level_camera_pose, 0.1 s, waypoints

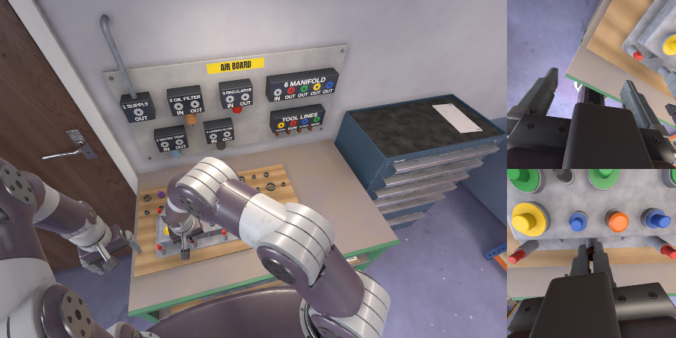R -211 779 350, -4 99 13, 92 -1 39, 11. L -381 686 249, 0 100 0, 83 0 56, 94. Base. Camera 854, 0 76 65, 100 0 0
R447695338496599513592499539011 L405672312500600500583500556094 B500500500

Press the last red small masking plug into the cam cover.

R447695338496599513592499539025 L405671312501600500583500555094 B500499500
